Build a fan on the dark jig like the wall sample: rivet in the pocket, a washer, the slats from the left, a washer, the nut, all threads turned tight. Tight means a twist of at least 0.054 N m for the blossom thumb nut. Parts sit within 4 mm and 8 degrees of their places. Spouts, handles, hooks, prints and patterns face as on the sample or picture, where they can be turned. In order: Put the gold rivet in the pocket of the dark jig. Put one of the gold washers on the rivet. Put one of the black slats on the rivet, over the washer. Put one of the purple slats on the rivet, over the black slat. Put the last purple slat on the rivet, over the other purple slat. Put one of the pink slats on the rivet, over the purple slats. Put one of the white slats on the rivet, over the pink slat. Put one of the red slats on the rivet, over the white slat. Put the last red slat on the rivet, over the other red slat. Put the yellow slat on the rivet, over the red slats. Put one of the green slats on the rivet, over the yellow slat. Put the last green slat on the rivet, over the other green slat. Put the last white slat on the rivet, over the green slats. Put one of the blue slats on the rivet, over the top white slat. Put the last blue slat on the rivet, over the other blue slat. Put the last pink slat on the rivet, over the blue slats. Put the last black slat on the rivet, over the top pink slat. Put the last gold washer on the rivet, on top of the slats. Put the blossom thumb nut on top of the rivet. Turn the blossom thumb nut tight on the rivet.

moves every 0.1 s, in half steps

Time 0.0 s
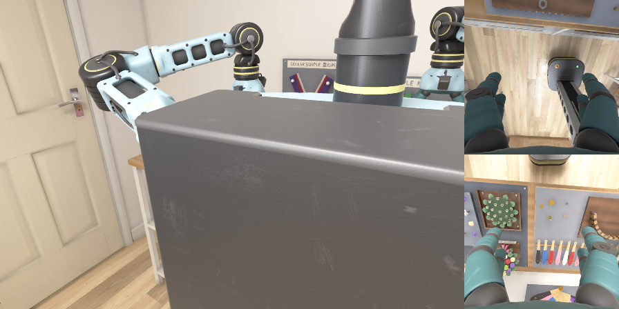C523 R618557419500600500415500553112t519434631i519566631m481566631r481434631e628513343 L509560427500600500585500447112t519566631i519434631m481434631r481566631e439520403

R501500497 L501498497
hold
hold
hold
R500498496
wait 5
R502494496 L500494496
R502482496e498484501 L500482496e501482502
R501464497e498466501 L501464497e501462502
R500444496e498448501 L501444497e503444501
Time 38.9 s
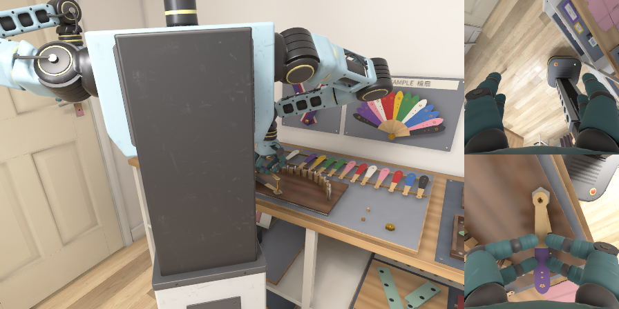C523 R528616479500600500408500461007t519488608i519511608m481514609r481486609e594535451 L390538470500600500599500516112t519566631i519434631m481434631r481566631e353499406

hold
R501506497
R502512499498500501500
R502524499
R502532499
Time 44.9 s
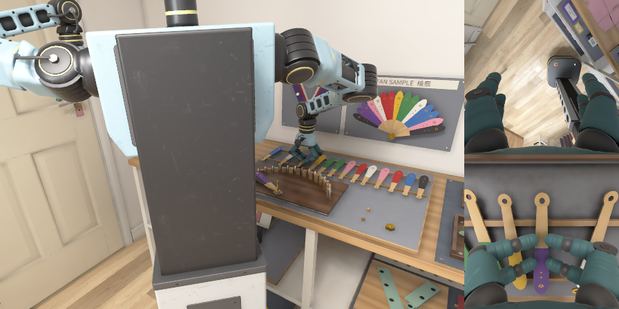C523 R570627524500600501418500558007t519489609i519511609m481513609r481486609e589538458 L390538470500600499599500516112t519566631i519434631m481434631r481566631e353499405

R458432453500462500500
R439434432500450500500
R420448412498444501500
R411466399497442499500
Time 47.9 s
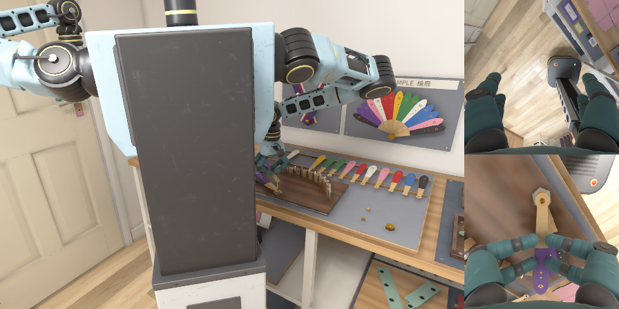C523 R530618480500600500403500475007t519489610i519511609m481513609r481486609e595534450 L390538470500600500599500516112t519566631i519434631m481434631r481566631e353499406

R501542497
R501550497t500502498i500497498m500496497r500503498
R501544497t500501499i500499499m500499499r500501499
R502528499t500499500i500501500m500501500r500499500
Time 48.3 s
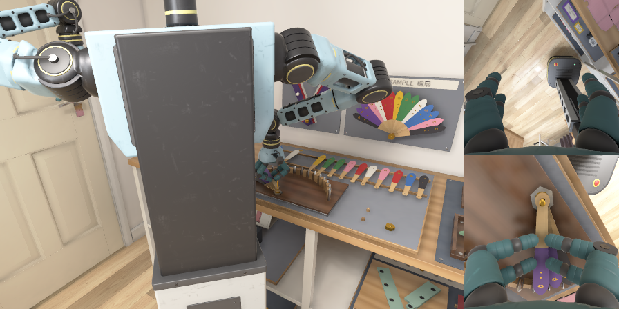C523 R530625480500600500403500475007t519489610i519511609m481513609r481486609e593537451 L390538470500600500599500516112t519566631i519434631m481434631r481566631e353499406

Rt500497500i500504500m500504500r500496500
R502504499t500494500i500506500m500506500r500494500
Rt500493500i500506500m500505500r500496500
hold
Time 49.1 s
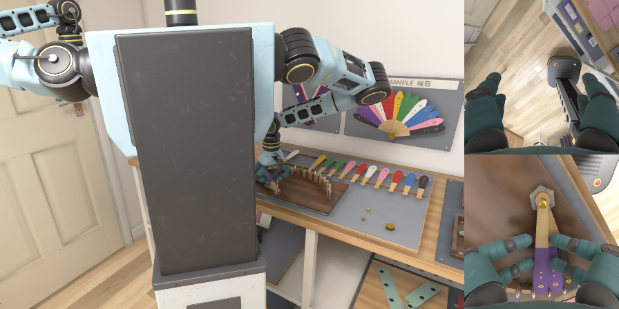C523 R530626480500600500403500475021t519481610i519518609m481519609r481481609e593538451 L390538470500600500599500516112t519566631i519434631m481434631r481566631e353499406

R530464508500512500500
R559456514500524500500
R590454523500536500500
R612456529500546500500
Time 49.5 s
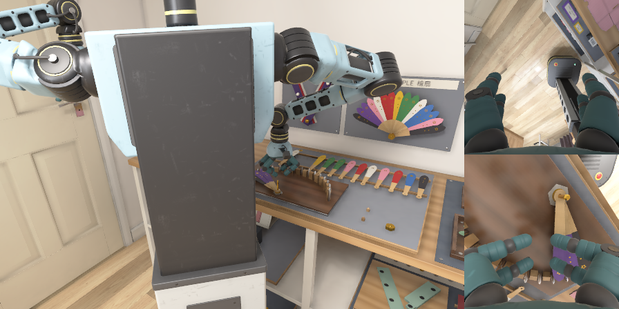C523 R540619483500600500401500488021t519481610i519518609m481519609r481481609e597531448 L390538470500600500599500516112t519566631i519434631m481434631r481566631e353499406

R627468534500550500500
R633480537500552500500
R636490538500552500500
R638496537502552499500
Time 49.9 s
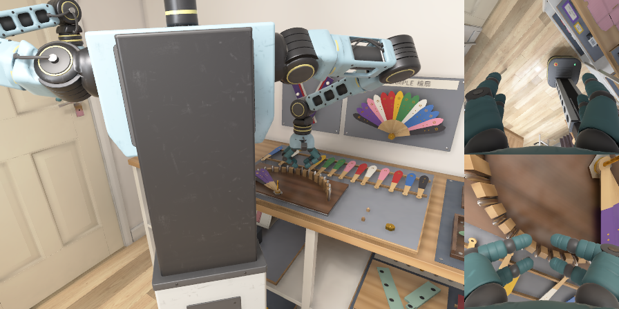C523 R560616489500600499401500516021t519481610i519518609m481519609r481481609e602522440 L390538470500600500599500516112t519566631i519434631m481434631r481566631e353499406

R638498537502550499500
R640498536502550499500
R638500537502550499500
R638504537502550499500
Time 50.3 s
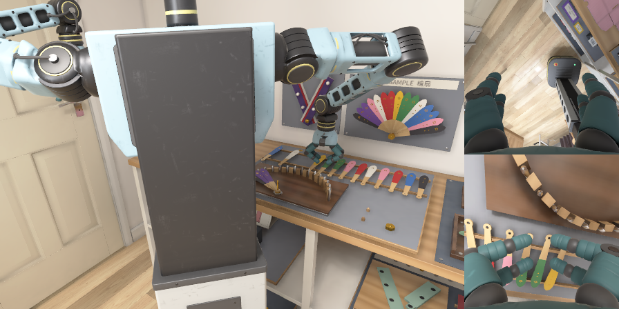C523 R582616495500600500409500542021t519481610i519518609m481519609r481481609e603517436 L390538470500600500599500516112t519566631i519434631m481434631r481566631e353499406

R631520537502544499500
R622538533502536499500
R599554525501524497500
R572558516501514497500
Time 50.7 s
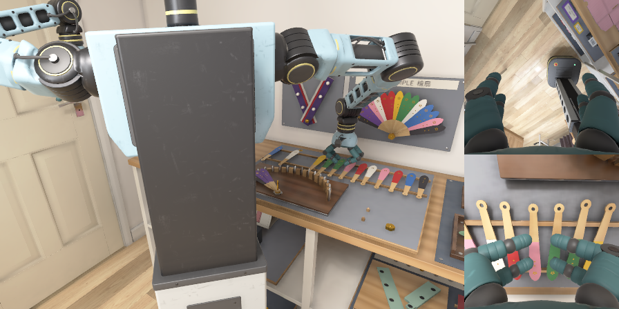C523 R600622500499600500419500559021t519481610i519518609m481519609r481481609e602520438 L390538470500600500599500516112t519566631i519434631m481434631r481566631e353499406

R542544508
hold
hold
hold
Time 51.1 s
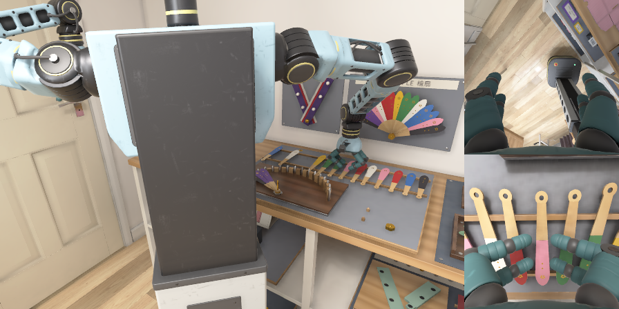C523 R604626501500600500420500560021t519481610i519518609m481519609r481481609e601524441 L390538470500600500599500516112t519566631i519434631m481434631r481566631e353499406

hold
R499500498500500500500
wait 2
R498508497
R496518498
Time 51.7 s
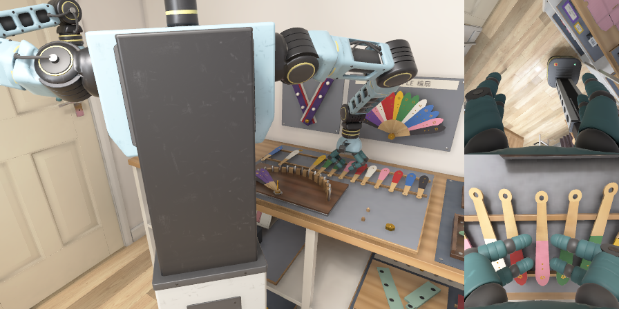C523 R604627501500600500420500560021t519481610i519518609m481519609r481481609e601524441 L390538470500600500599500516112t519566631i519434631m481434631r481566631e353499406

R496526498
R497528499t500506499i500495500m500495500r500505500
hold
R499508498i500495500r500505500
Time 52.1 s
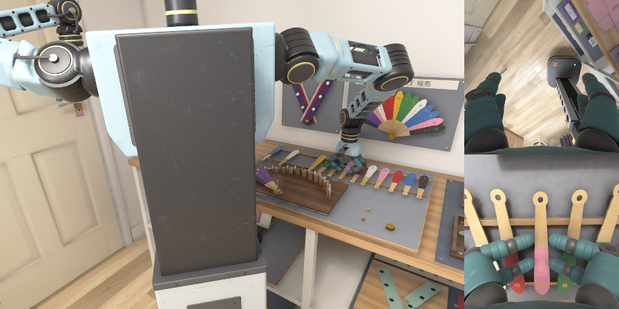C523 R604631501500600500420500560017t519484609i519517609m481517609r481483609e600527443 L390538470500600500599500516112t519566631i519434631m481434631r481566631e353499406

Rt500505500i500495500m500495500r500505500
Rt500505500i500495500m500501500r500499500
R499498498t500501501i500495500m500501500r500499500
R499500498t500500499i500499499m500498499r500502499
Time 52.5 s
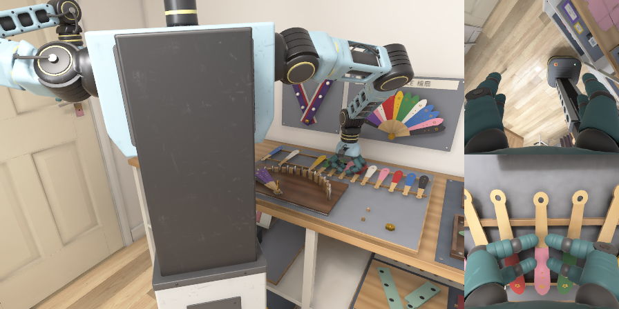C523 R604631501500600500420500560007t519489609i519511610m481515609r481485609e600527443 L390538470500600500599500516112t519566631i519434631m481434631r481566631e353499406

Rt500502498i500497497m500495498r500505497
Rr500506497
R499498498i500497498m500496498
R499490498
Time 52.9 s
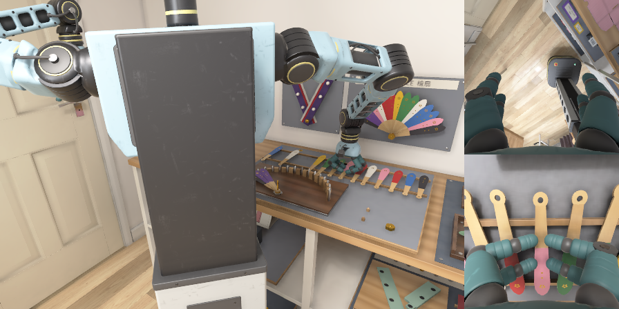C523 R604631501500600500420500560007t519488609i519511609m481514609r481486609e600527442 L390538470500600500599500516112t519566631i519434631m481434631r481566631e353499406

R494476497500498500500
R479458492500492500500
R457442486500484500500
R427432478500472500500
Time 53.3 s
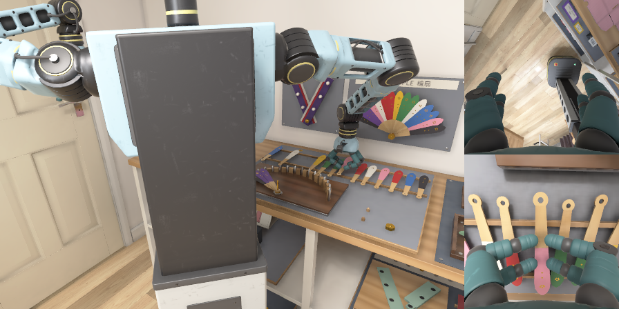C523 R600625500500600500417500556007t519488609i519511609m481514609r481487609e601523440 L390538470500600499599500516112t519566631i519434631m481434631r481566631e353499406

R401430470500464500500
R381442463500460500500
R367458460499458503500
R360474459499458503500
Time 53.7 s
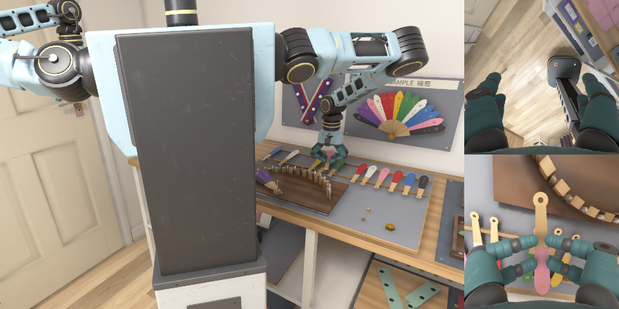C523 R582616495501600500407500537007t519488609i519511609m481514609r481487609e603517436 L390538470500600499599500516112t519566631i519434631m481434631r481566631e353499406

R356486457499458503500
R356492457498458501500
R355494455498458501500
R356494457500458500500
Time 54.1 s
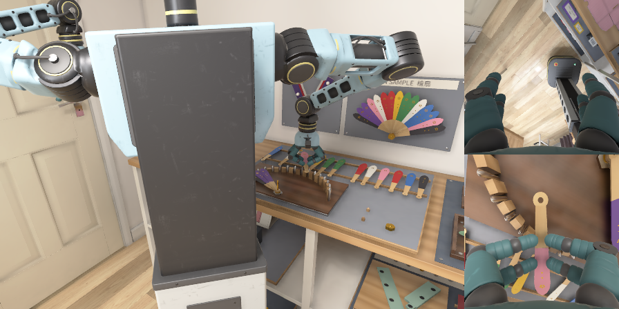C523 R559615488500600500401500515007t519488609i519511609m481514609r481487609e602520438 L390538470500600499599500516112t519566631i519434631m481434631r481566631e353499406

R359494458501460502500e481546543
R374496463501468502500
R394500470501476502500
R415506474498484501500m500495497r500504498
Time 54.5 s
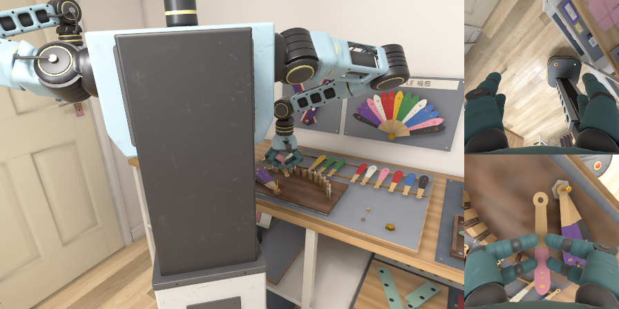C523 R542614483500600500400500499007t519488609i519511609m481514609r481487609e599527445 L390538470500600500599500516112t519566631i519434631m481434631r481566631e353499406

R431510478498490501500
R454508485
hold
hold
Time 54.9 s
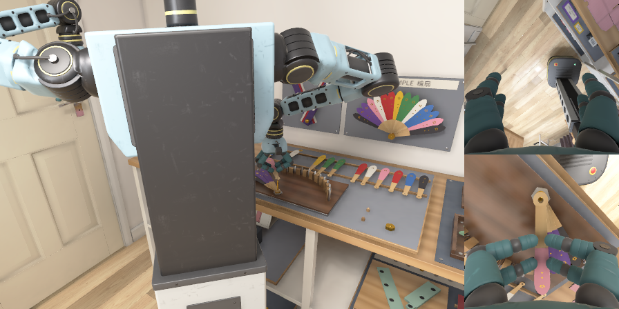C523 R533616481500600500400500495007t519488609i519511609m481514609r481486609e596532449 L390538470500600500599500516112t519566631i519434631m481434631r481566631e353499406

hold
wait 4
R503500498
hold
hold
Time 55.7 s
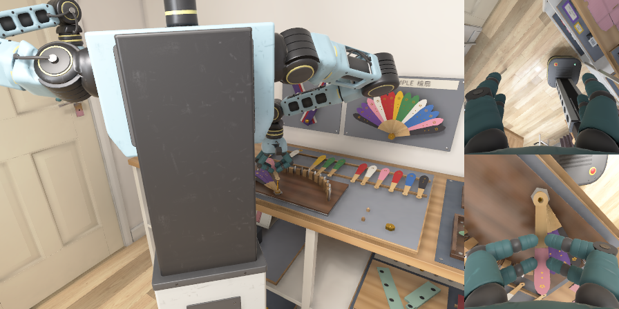C523 R533616481500600500400500495007t519488609i519511609m481514609r481486609e596532449 L390538470500600500599500516112t519566631i519434631m481434631r481566631e353499406

hold
hold
R501506497
R501512497503498501500
R501520497
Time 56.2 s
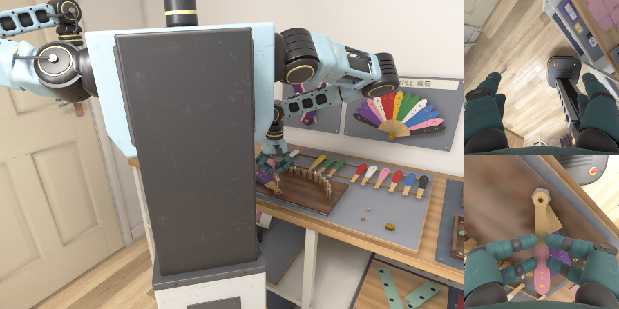C523 R533617481500600500400500494007t519488609i519511609m481514609r481486609e596532449 L390538470500600500599500516112t519566631i519434631m481434631r481566631e353499406

R501526497
R501540497
R499548498t500501499m500496497r500503498
R500542500t500501500i500499500m500499499r500501500
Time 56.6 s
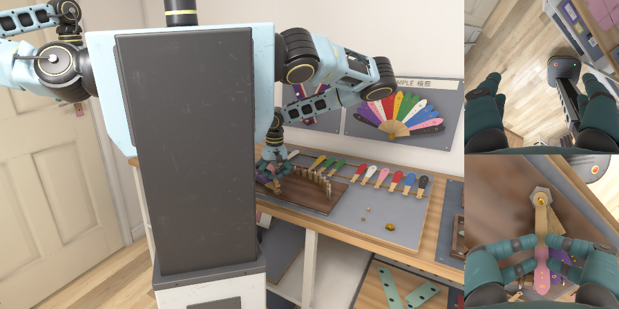C523 R533623481500600500400500494007t519488609i519511609m481514609r481486609e595535449 L390538470500600500599500516112t519566631i519434631m481434631r481566631e353499406

R499528498t500499500i500501500m500501500r500499500
R499514498t500497500i500504500m500504500r500497500
Rt500494500i500506500m500506500r500494500
Rt500494500i500506500m500504500r500496500
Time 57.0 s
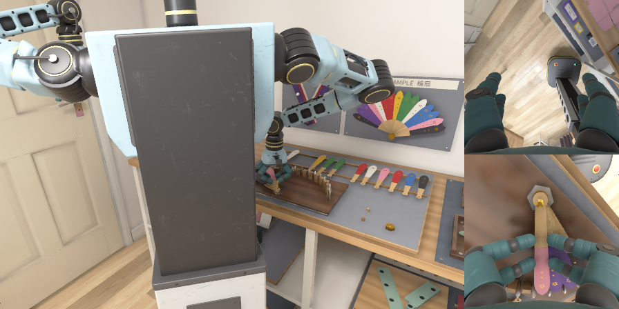C523 R533626481500600501400500494015t519484609i519515609m481517609r481483609e594536450 L390538470500600500599500516112t519566631i519434631m481434631r481566631e353499406

hold
hold
hold
R503488501500502500500i500501500
R505476509500506500500
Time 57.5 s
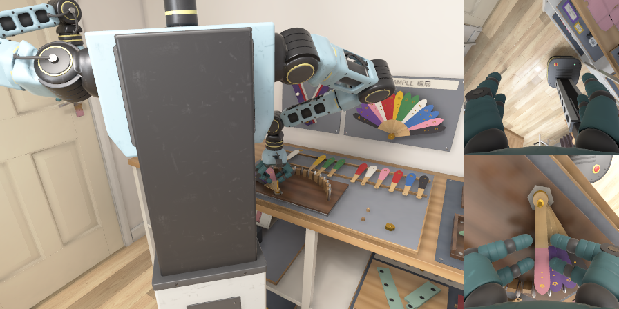C523 R533625481500600501400500494021t519482609i519518609m481518609r481482609e594536450 L390538470500600500599500516112t519566631i519434631m481434631r481566631e353499406

R516466535500516500500
R525464566500528500500
R539466598500540500500
R547472619500548500500
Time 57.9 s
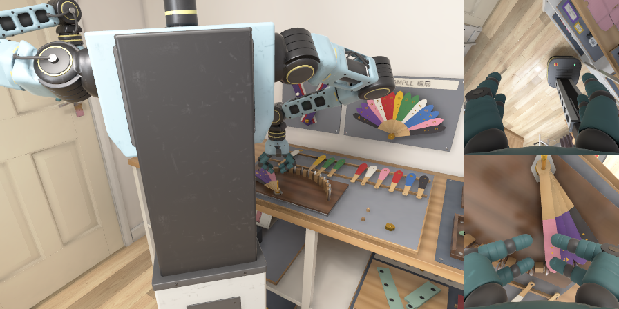C523 R536621489500600500400500506021t519482609i519519609m481518609r481482609e595534451 L390538470500600500599500516112t519566631i519434631m481434631r481566631e353499406

R551480630500554500500
R551488635500554500500
R554492635500556500500
R552498636503554501500
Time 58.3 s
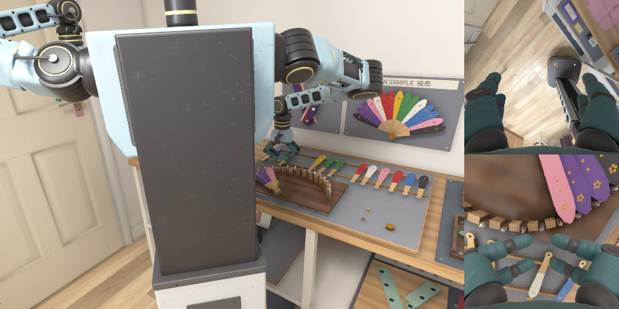C523 R545618512500600499407500538021t519482609i519519609m481518609r481482609e591536456 L390538470500600500599500516112t519566631i519434631m481434631r481566631e353499406

R553512634502550499500e447524557
R550526628502542499500e436526561
R542540607502530499500
R533546580503518498500
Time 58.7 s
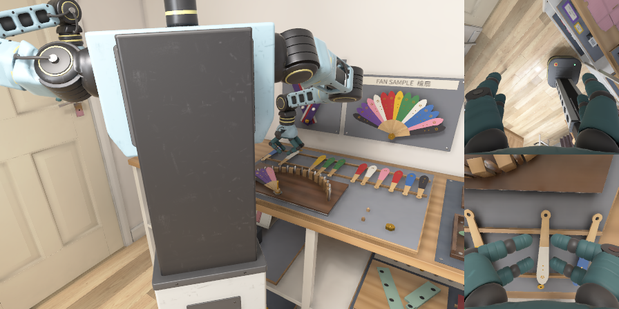C523 R552621530499600499417500556021t519482609i519519609m481518609r481482609e582540465 L390538470500600500599500516112t519566631i519434631m481434631r481566631e353499405

R520538546503510498500
hold
hold
hold
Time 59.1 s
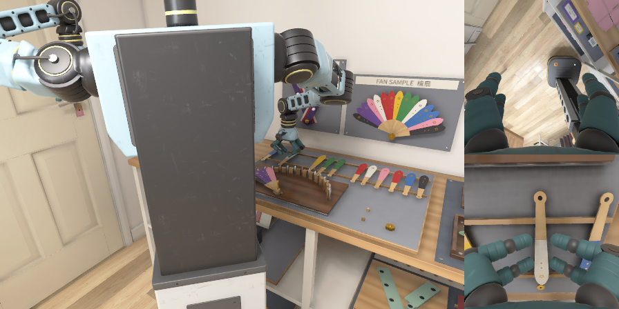C523 R554626536500600500420500560021t519482609i519519609m481518609r481482609e577543468 L390538470500600500599500516112t519566631i519434631m481434631r481566631e353499405

hold
hold
hold
R501510497
R501520497
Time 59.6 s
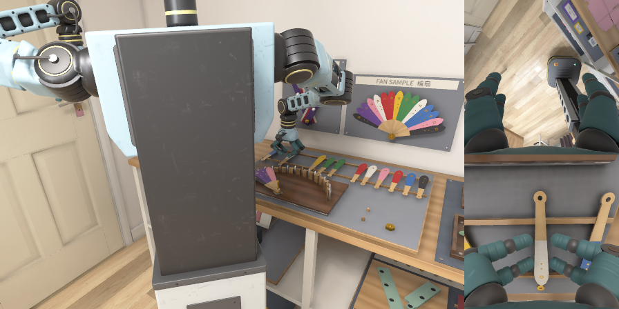C523 R554627536500600500420500560021t519482609i519519609m481518609r481482609e577543468 L390538470500600500599500516112t519566631i519434631m481434631r481566631e353499405

R500530496
R501530497t500505500i500495500m500495500r500505500
hold
R499508498t500505500i500495500m500495500r500505500
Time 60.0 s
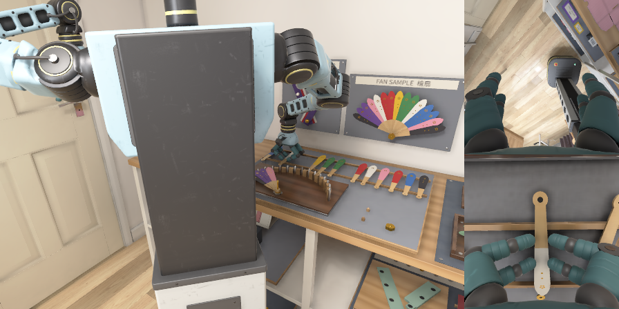C523 R554631536500600500420500560013t519486609i519515609m481515609r481485609e575545469 L390538470500600500599500516112t519566631i519434631m481434631r481566631e353499405

Rt500505500i500495500m500495500
Rt500505500i500495500m500501500r500499500
Rt500499500i500495500m500501500
Rt500500499i500499500m500499500r500501500
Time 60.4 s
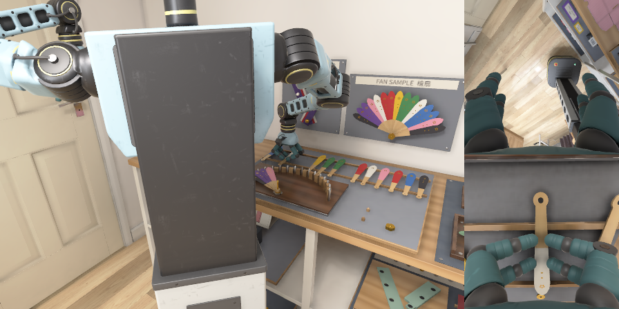C523 R554631536500600500420500560007t519488609i519511609m481515609r481485609e575545469 L390538470500600500599500516112t519566631i519434631m481434631r481566631e353499405

Rt500502498i500498498m500496498r500504498
Rt500504498i500497497m500494497r500506497
R502498499
R501490497m500496498r500504498
R500478493500498500500
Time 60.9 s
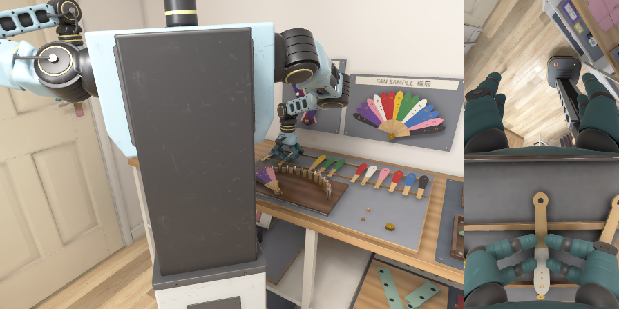C523 R554631536500600500420500560007t519488609i519511609m481513609r481486609e575545469 L390538470500600500599500516112t519566631i519434631m481434631r481566631e353499405

R494464478500492500500
R486452457500484500500
R478442427500476500500
R468440403500468500500
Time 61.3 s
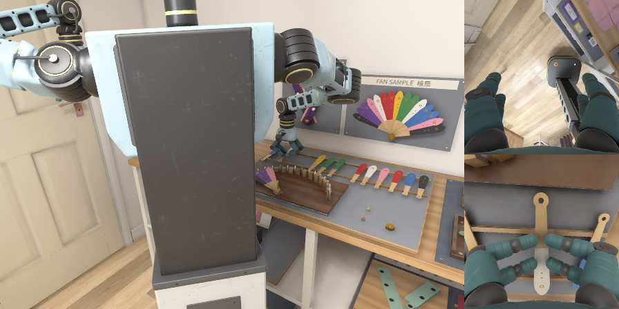C523 R552623530500600501415500552007t519489609i519511609m481513609r481486609e581541465 L390538470500600499599500516112t519566631i519434631m481434631r481566631e353499405

R463448382498464501500
R459460371498462501500
R457470368498462501500
R455478364497462499500
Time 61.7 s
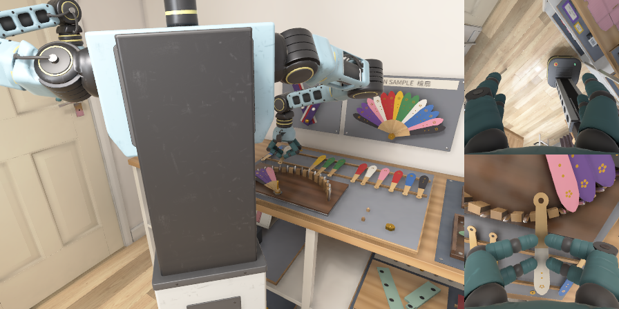C523 R546617510500600502406500534007t519489609i519511609m481513609r481486609e591535456 L390538470500600499599500516112t519566631i519434631m481434631r481566631e353499405

R455482364497462499500
R456488366497464502500
R460492382497470502500
R466498399497478502500
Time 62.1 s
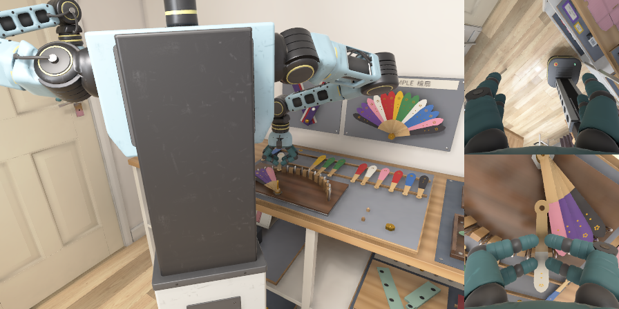C523 R540615493500600501402500518006t519489608i519511609m481512609r481487608e596531449 L390538470500600499599500516112t519566631i519434631m481434631r481566631e353499406

R473504418498486501500
R478508434498492501500
R487508454
hold
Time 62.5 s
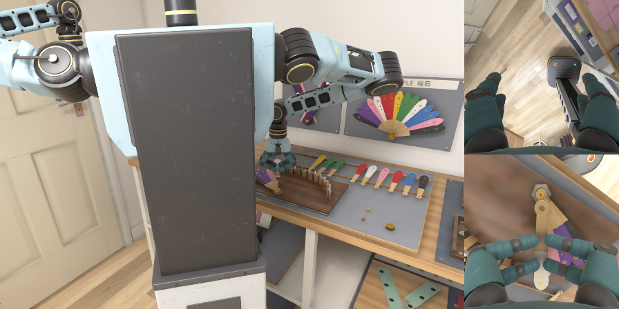C523 R536616481500600501401500512006t519489608i519511609m481510607r481490607e597531447 L390538470500600500599500516112t519566631i519434631m481434631r481566631e353499406

hold
R500500496
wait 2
R499498491500496500500
R498498485
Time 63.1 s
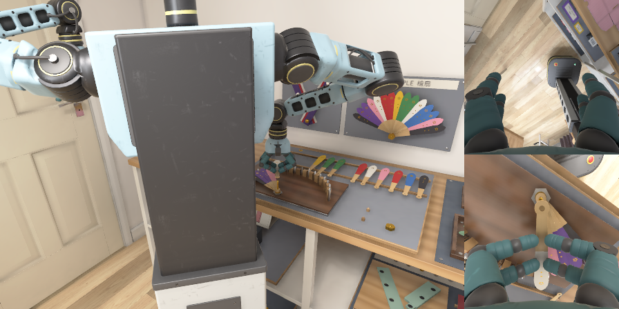C523 R536616480500600500401500511006t519489608i519511609m481509607r481490607e598531447 L390538470500600500599500516112t519566631i519434631m481434631r481566631e353499406

R500498484500496500500
hold
R501498495500498500500
hold
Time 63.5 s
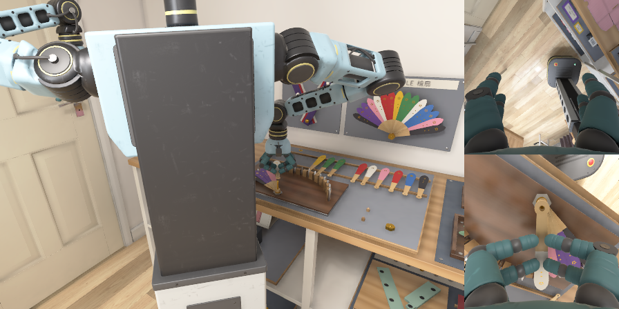C523 R536616478500600500400500509006t519489608i519511609m481509607r481490607e598530446 L390538470500600500599500516112t519566631i519434631m481434631r481566631e353499406

hold
hold
R499506498
R499512498
R499520498
